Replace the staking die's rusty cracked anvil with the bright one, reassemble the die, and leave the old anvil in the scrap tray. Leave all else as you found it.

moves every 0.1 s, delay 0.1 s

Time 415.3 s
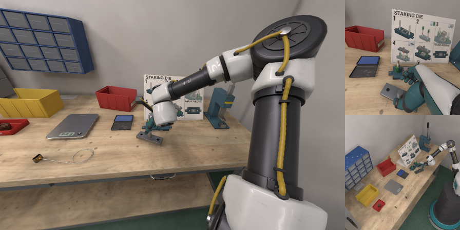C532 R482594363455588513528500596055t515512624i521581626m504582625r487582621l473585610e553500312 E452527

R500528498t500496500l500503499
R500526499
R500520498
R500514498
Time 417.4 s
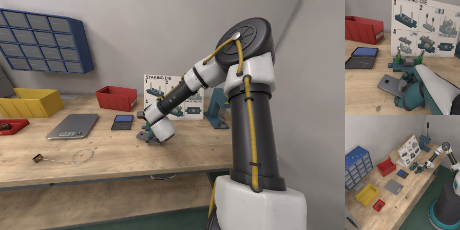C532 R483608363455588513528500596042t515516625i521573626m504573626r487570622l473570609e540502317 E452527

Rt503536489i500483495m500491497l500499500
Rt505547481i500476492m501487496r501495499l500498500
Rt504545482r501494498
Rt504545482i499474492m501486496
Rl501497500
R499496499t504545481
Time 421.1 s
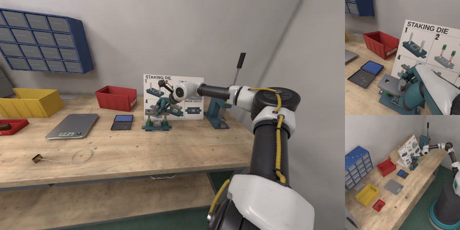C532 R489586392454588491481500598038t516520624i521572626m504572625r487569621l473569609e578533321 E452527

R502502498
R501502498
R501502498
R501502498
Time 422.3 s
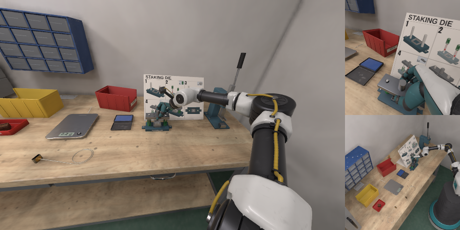C532 R490593391453588491480499598038t516520624i521573626m504572625r487569621l473570609e579538322 E452527

R501502497
R501503497t501545481l501498500
R501503497
R501501497
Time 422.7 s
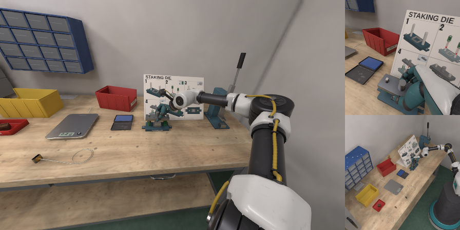C532 R490595392453588491480499598038t516520624i521573626m504572625r487569621l474570609e579539322 E452527

hold
hold
R501496498
Rr501494498l500498500
hold
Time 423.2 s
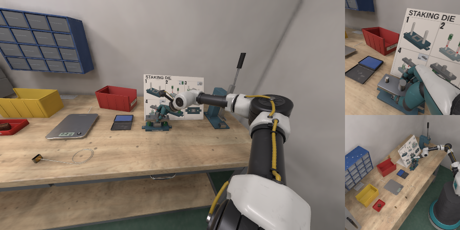C532 R489596392453588491480499598038t516520624i521573626m504572625r487569621l474570609e578539322 E452527

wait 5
R501498498t501539486i499478494m500488497r501495499
Rt500517496i500491498m500495499r500498499l500499500
Rt500499500i500501500m500501500r500501500l500501500
Rt500497500i500503500m500503500r500503500l500503500
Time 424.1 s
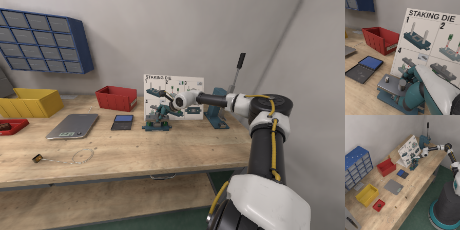C532 R489596392453588491480499598040t516518624i521574626m504573626r488570621l474570609e578539323 E452527

Rt500496500i500504500m500504500r500505500l500505500
Rt499487499i500513499m500514499r500510500l500515500
Ri500513500r500515500l500514500
Rt499493500i500507500m500508500l500509500
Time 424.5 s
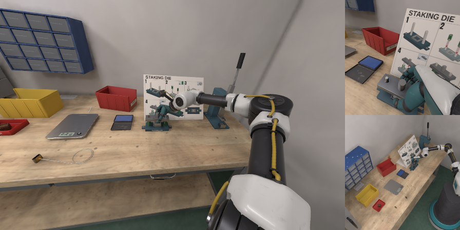C532 R490596392453588491480499598063t516507624i521586625m504585625r488581622l473584609e578539323 E452527

hold
Rl499502500
R500497498t500501500l499502500
R500489497
R500478497t500501500
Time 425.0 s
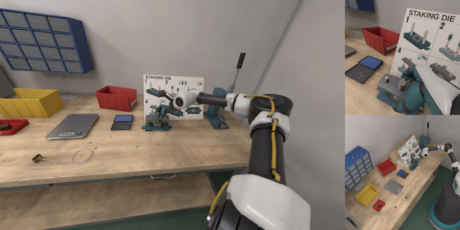C532 R490595392453588491480499598066t515506624i521587626m504587626r488587622l472589609e578538323 E452527

R500463497
R500452496
R500454494505503500500
R500464492512507500500
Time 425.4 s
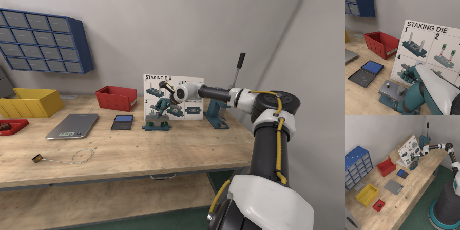C532 R490581391453588492480498598066t515507624i521587626m504587626r488587622l472589609e579533320 E452527

R500472490516509500500
R501473490517510500500
R501473490516510500500
R500473490516510500500
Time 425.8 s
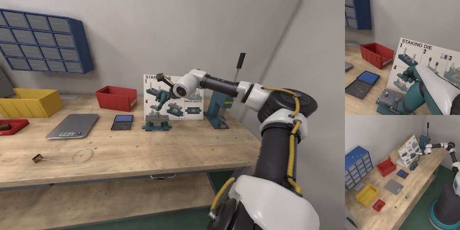C532 R490569389454587517493477597066t515507624i521587626m504587626r488588622l472589609e583531316 E452527

R499473490517510499500
R499474489517510499500
R499474489517510500500
R499475490516510500500
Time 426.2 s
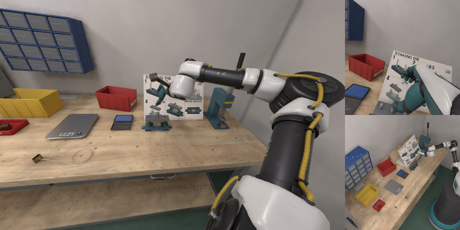C532 R490559386459580543506455589066t515507624i521587626m504587626r488588622l472589609e578513309 E452527

R499477491515509500500
R499481492513508500500
R499486494509505501500
R499490496506503501500
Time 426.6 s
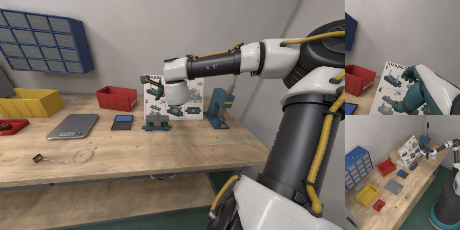C532 R491551385466570563515438577066t515507624i521587626m504587626r488588622l472589609e566497302 E452527

R500494497503502500500
hold
hold
R499498498
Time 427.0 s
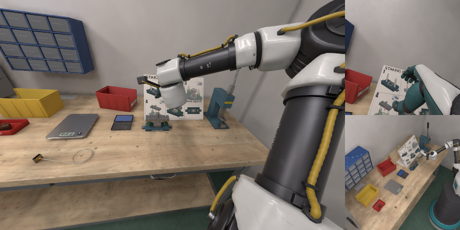C532 R491549384467568566517436575066t515507624i521587626m504587626r488588622l472589609e563495300 E452527

hold
hold
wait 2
R500499499
hold
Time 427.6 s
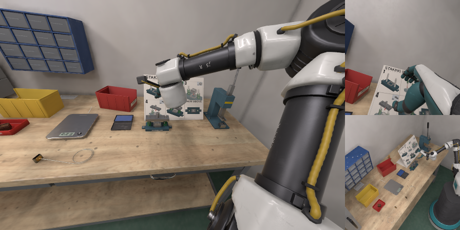C532 R490549384467568566517436575066t515507624i521587626m504587626r488588622l472589609e563495300 E452527

hold
hold
R499498498
hold
hold
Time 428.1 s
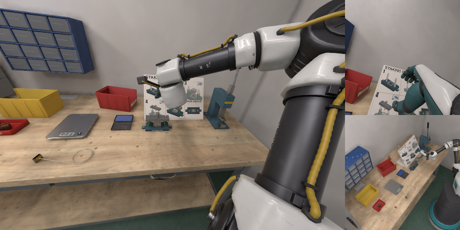C532 R490549384467568566517436575066t515507624i521587626m504587626r488588622l472589609e563495300 E452527

hold
hold
hold
hold
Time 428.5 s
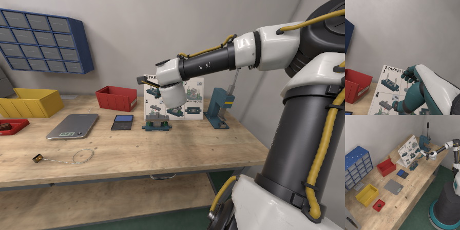C532 R490549384467568566517436575066t515507624i521587626m504587626r488588622l472589609e563495300 E452527

hold
hold
hold
hold
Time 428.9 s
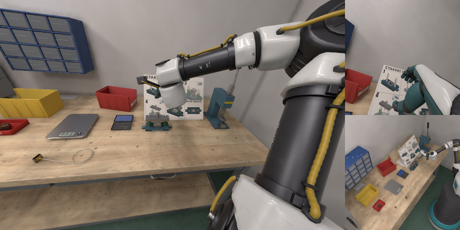C532 R490549384467568566517436575066t515507624i521587626m504587626r488588622l472589609e563495300 E452527

done
